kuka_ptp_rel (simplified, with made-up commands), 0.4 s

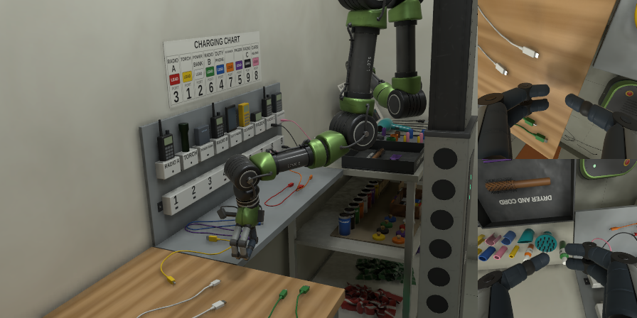R joints 44 -12 126 -20 -77 -131, 338 -488 218, 23 1 -97, 0 100 1, 21, tips 0 -19 129, 12 19 131, -12 19 131. L joints 53 0 86 13 -99 45, 307 541 40, -4 37 -93, 12 -92 -37, 21, tips 0 19 129, 12 -19 130, -12 -19 130. Torso joints 816. Base. Camera -281 1555 646, 48 -83 -27, -87 -49 -6

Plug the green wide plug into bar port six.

R: GRIP(20.9)
L: PTP_REL {A1 15.82, A2 1.64, A3 -3.42, A4 9.62, A5 0.10, A6 15.81}
